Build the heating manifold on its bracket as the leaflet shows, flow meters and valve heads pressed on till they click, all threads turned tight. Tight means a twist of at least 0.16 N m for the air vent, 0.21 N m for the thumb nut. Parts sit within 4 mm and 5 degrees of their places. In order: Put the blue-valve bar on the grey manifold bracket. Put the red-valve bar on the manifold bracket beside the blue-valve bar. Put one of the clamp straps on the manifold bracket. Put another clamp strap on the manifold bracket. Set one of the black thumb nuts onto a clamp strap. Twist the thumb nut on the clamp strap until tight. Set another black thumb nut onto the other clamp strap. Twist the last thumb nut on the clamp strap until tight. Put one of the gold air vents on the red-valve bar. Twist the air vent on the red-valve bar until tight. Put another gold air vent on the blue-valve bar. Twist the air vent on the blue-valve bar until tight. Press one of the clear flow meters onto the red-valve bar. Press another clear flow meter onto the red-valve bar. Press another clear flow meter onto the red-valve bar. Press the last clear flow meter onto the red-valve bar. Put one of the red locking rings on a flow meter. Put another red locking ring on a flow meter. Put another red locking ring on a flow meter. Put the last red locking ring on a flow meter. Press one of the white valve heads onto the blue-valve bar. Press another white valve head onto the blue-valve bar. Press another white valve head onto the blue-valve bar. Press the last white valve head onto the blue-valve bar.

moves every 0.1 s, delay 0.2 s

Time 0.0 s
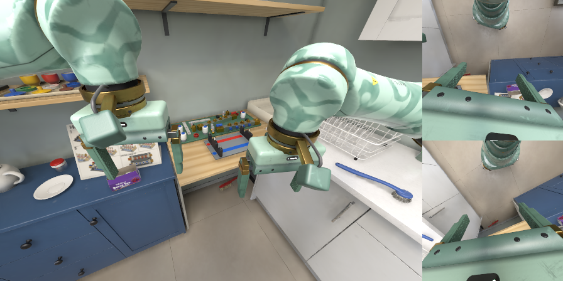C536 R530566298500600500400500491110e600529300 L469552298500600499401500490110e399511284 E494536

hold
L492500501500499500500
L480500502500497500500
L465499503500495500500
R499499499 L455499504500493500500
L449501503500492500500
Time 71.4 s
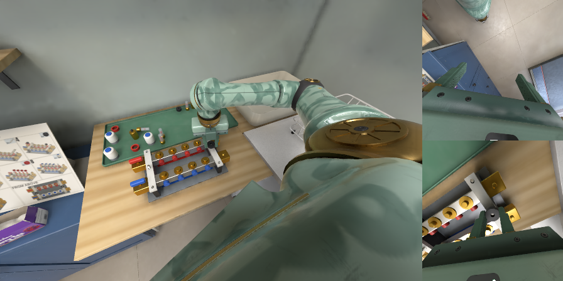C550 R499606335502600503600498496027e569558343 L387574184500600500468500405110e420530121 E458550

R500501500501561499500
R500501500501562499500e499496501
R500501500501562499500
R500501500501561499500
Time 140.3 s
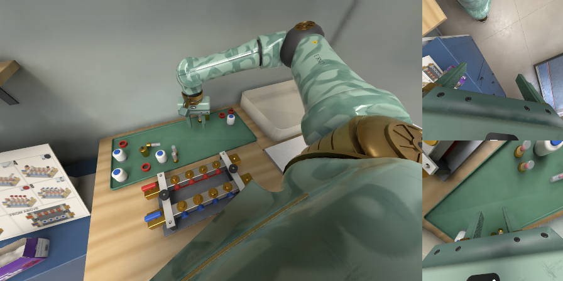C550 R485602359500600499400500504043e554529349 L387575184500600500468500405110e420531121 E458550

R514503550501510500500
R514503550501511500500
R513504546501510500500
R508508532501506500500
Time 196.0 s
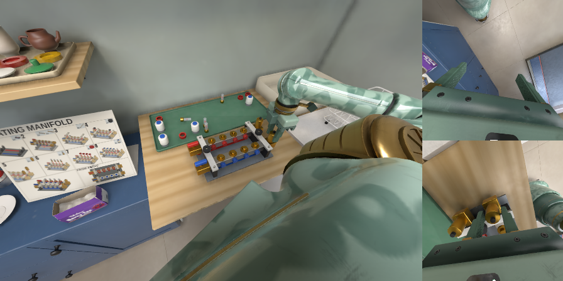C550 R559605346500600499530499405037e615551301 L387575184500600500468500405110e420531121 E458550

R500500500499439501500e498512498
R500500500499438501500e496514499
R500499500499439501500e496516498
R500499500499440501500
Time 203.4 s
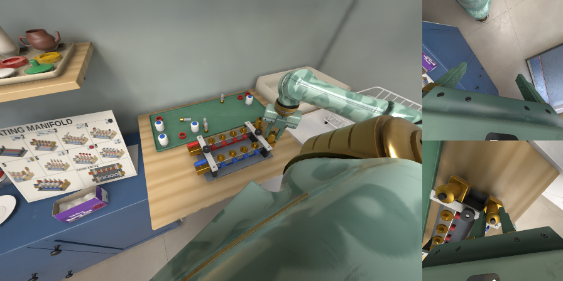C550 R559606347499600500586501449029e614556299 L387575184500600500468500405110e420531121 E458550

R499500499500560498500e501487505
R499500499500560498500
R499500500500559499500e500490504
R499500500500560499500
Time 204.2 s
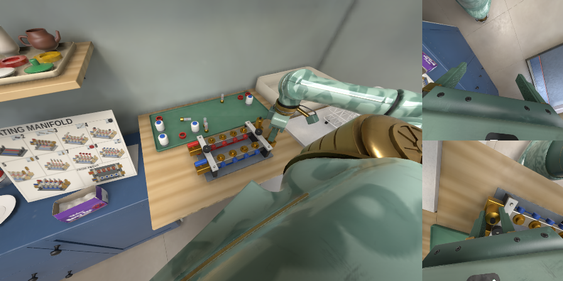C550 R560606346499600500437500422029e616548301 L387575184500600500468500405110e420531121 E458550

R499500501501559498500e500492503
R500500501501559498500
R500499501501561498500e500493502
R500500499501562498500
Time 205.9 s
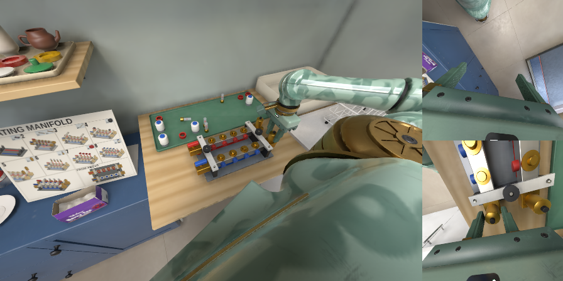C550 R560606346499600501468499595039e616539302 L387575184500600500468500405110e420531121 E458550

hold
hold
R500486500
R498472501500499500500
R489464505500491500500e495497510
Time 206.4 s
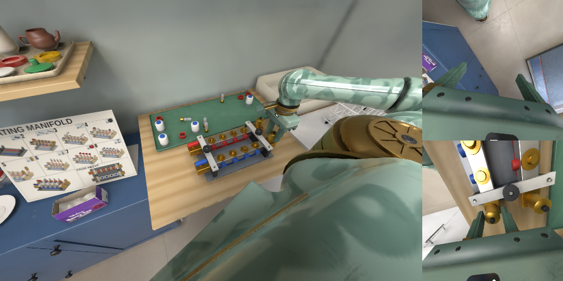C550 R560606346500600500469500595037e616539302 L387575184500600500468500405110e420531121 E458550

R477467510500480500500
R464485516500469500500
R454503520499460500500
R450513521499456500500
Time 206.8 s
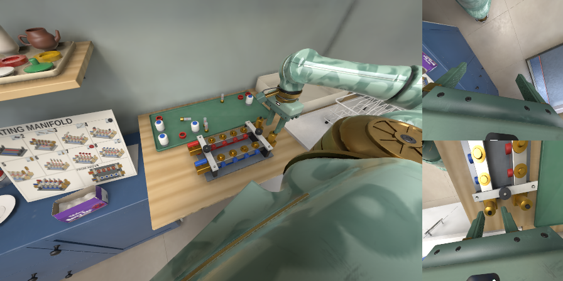C550 R555593348500600500457500590037e614538306 L387574184500600500468500405110e420531122 E458550

R450514521499455501497
R450514521499455501500
R449515521500454501500e457500538
R449515521500454501500e453499534
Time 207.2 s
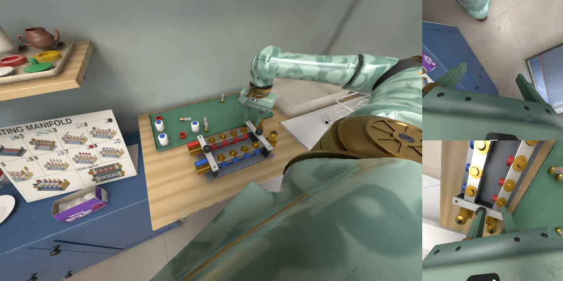C550 R536596356500600499413501550035e601538326 L387574184500600500468500405110e420531121 E458550

R448514522500454501500
R450514521500456501500
R450514521500456501500
R456512519500461501500
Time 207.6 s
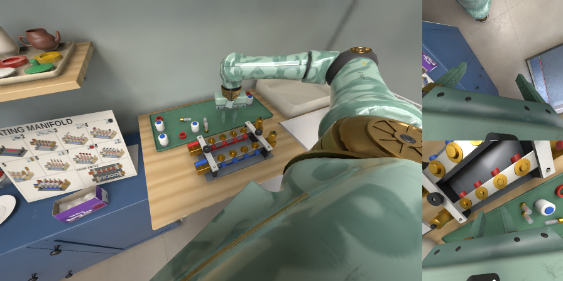C550 R514603366501600499401501486034e581539341 L387575184500600500468500405110e420531121 E458550

R465510515500468501500
R479506509500481501500
hold
hold
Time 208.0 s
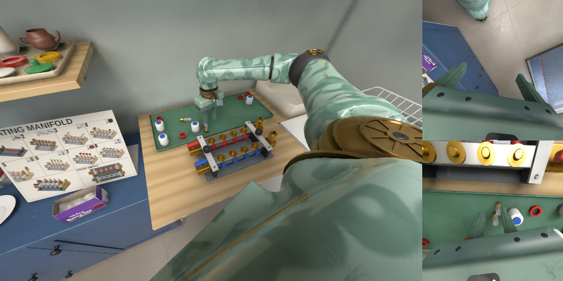C550 R496608373500600499423500436034e563543348 L387575184500600500468500405110e420531121 E458550

hold
R499505498
R497512496
R498518496501499500500
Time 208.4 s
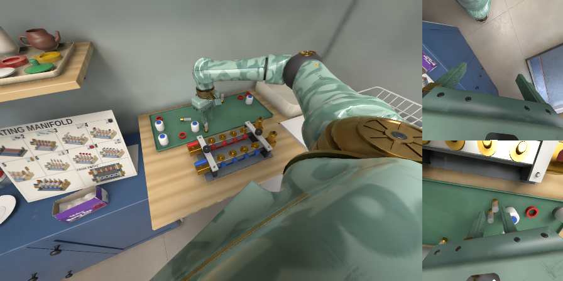C550 R494608374500600499427500432034e561543348 L387575184500600500468500405110e420531121 E458550

R500521499
R501520499500500500500
R500516500
R500509500
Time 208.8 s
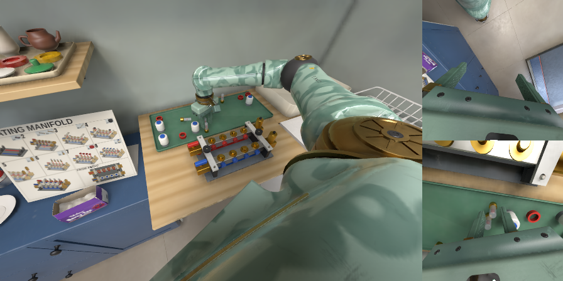C550 R493615373500600500428500431034e560546348 L387575184500600500468500405110e420531121 E458550

hold
hold
R500499500500500500495
hold
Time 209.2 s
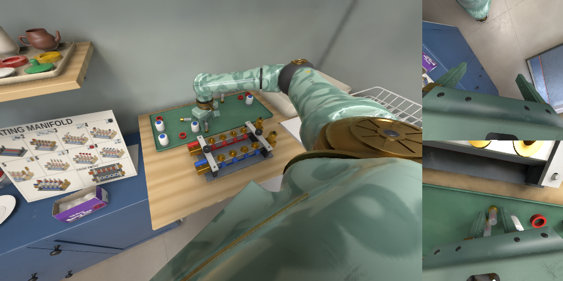C550 R493620373500600500427500431034e559548348 L387575184500600500468500405110e420531121 E458550

R500500500500500500495
hold
R501500499500500500495
hold
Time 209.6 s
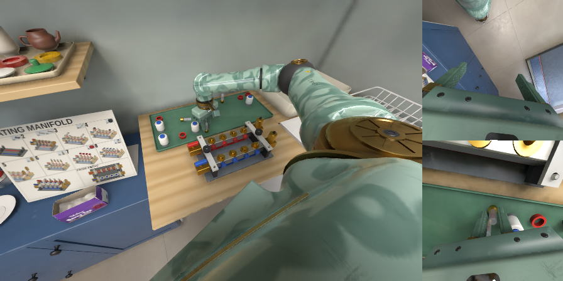C550 R493620373500600500427500431024e559548348 L387575184500600500468500405110e420531121 E458550

R500499500500500500495
hold
R500500500500500500495
hold
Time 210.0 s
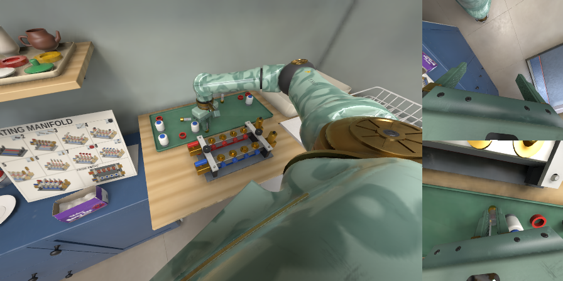C550 R493620373500600500427500431015e559548348 L387575184500600500468500405110e420531121 E458550

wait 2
R501488498
R501476495500501500500
R503468485500504500500
R506467473500506500500
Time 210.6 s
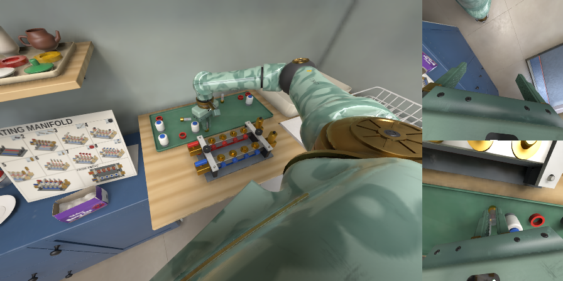C550 R493617372500600500427500431015e560547348 L387575184500600500468500405110e420531121 E458550

R508468464500508500500
R509472459500509500500
R509475458500510500500
R508479461499509500500
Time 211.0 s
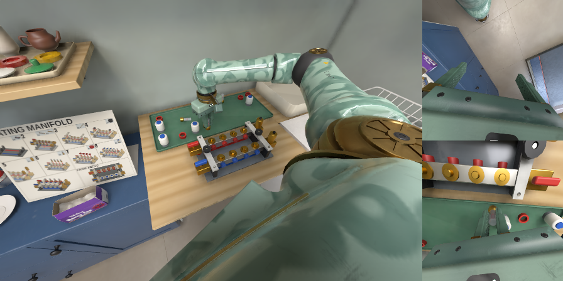C550 R496603361500600501421500439015e566541347 L387575184500600500468500405110e420531121 E458550

R506490471499507500500
R504502481499504499500
R502506491
hold
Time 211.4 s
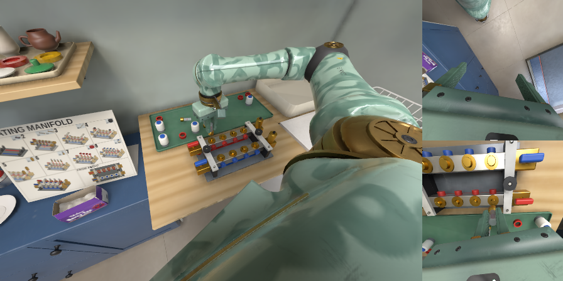C550 R499597347499600501415500448015e571538346 L387575184500600500468500405110e420531121 E458550

hold
hold
R501502499
R501504499
R500506499
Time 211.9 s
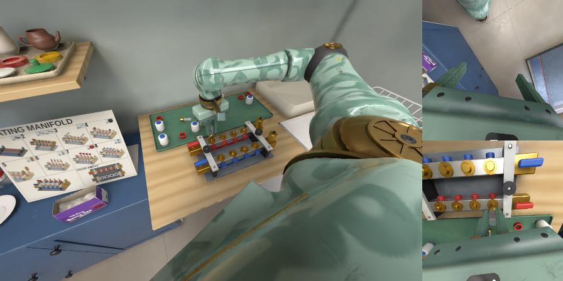C550 R499599345500600500414500448015e571538345 L387575184500600500468500405110e420531121 E458550

R500506500
R500508500
R501508500
R500505500
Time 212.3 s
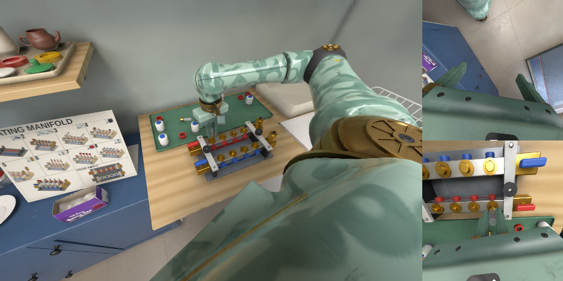C550 R499601345500600500415500448015e571539345 L387575184500600500468500405110e420531121 E458550

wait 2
R500499500
R500500500500500500504
R500503500
R500507500
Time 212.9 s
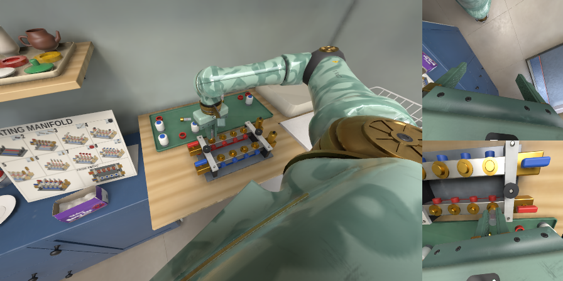C550 R499603345500600500414500448015e571540346 L387575184500600500468500405110e420531121 E458550

R500509500
R500511500
R500511500
R500511500500500500500
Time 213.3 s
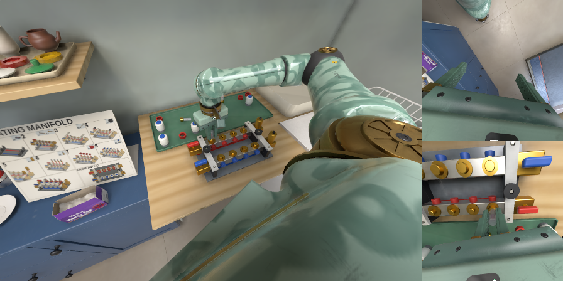C550 R499604345500600500414500448015e570541346 L387575184500600500468500405110e420531122 E458550

hold
hold
R500504500
R501499500
R500498499
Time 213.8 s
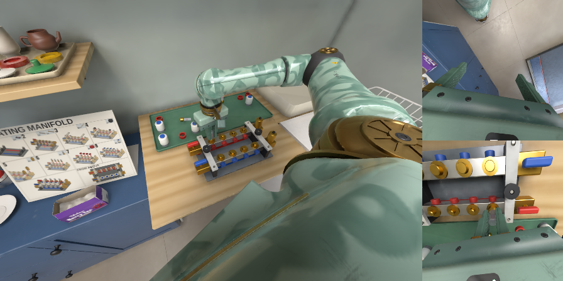C550 R499604346500600500414500448015e571541346 L387575184500600500468500405110e420531122 E458550

hold
R500498499
hold
R500498499500500499510
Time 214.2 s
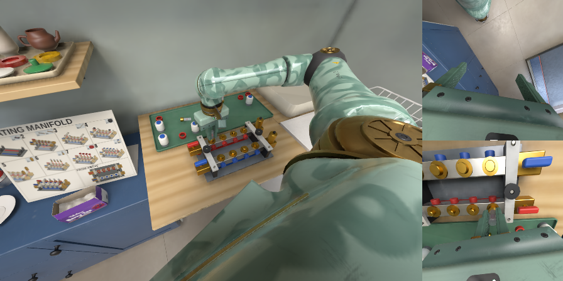C550 R499604345499600500414499448015e571541345 L387575184500600500468500405110e420531121 E458550

R500498499500500499507
hold
hold
R501498501
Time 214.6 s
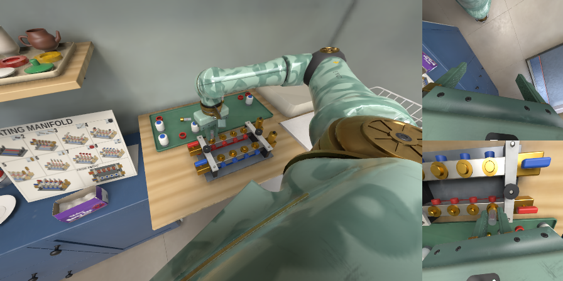C550 R499604345500600500414500448022e571540345 L387575184500600500468500405110e420531121 E458550

R500486501
R498473500
R488465498e489482504
R477468496501499500503
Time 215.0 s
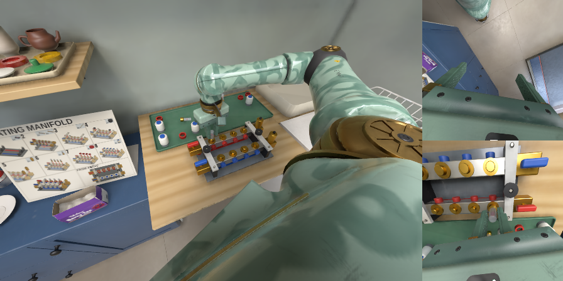C550 R499600345500600500414500448022e571540345 L387575184500600500468500405110e420531121 E458550

R462484494501498500500
R452503491500498500500
R446513490500498500500
R446515490500497500500
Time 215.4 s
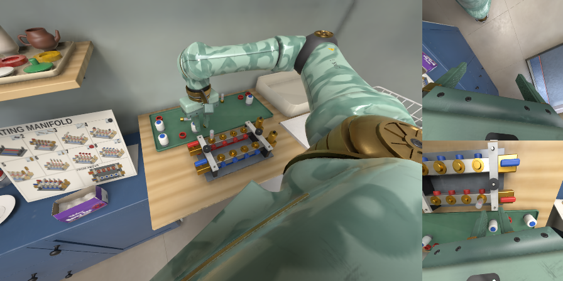C550 R488590343500600500415500447025e563533348 L387574184500600500468500405110e420531121 E458550

R447516490
R447515489500498501503
R447515489500497501500
R450515491501497501500
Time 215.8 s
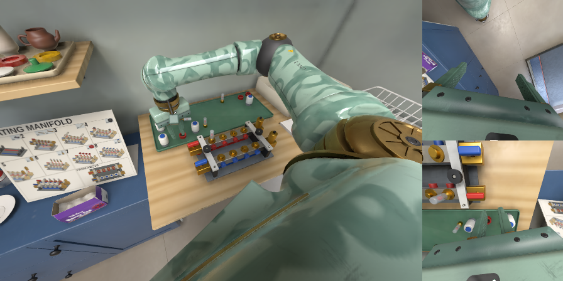C550 R465596339501600500417501444026e539535350 L387574184500600500468499405110e420531121 E458550

R465518494
R482518496
R494513499
hold
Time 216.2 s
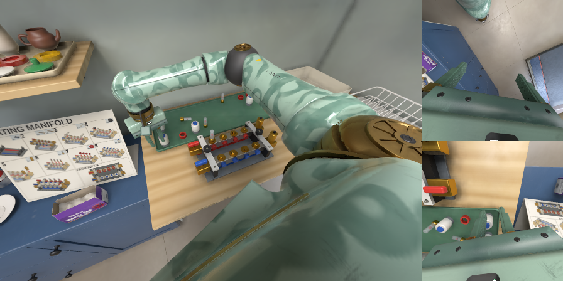C550 R448603336501600500419501442028e520539346 L387575184500600500468500405110e421531121 E458550

hold
hold
B500497500
B501490500
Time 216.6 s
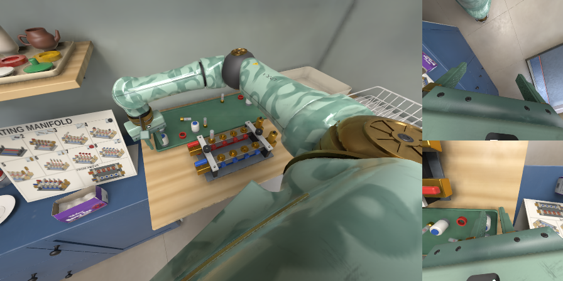C550 R447605336500600500419500442028e518541346 L387575184500600500468500405110e420531121 E458550

B502479500
B502467500
R502500502 B502457500
B503449500
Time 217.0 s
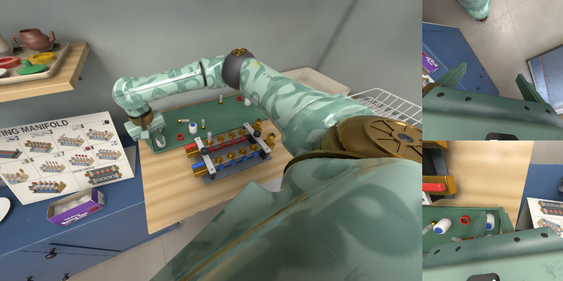C550 R447605336500600500419500442028e517541345 L387575184500600500468500405110e420531121 E458550

B504444501
B504441501
B504439500
B504440500
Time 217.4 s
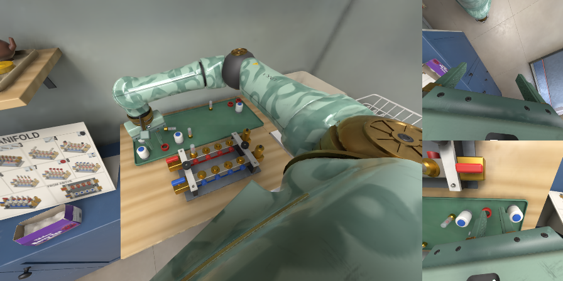C550 R447605336500600500419500442028e516541344 L387575184500600500468500405110e418531119 E458550

B504444500
B504450500
B503457500
B502467500
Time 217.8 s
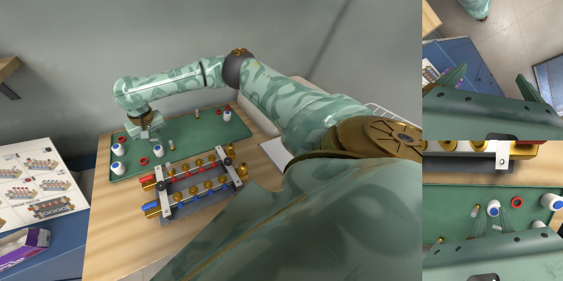C550 R447605335500600500419500442028e515541343 L387574184500600499468499405110e418531119 E458550

B501478500
B501490500
hold
hold
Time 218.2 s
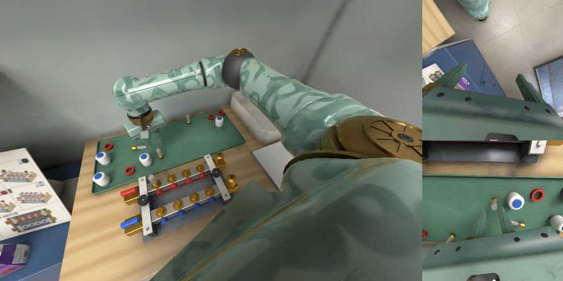C550 R446605335500600500419500442028e517541345 L387574184500600499468499405110e419531120 E458550

hold
hold
hold
hold
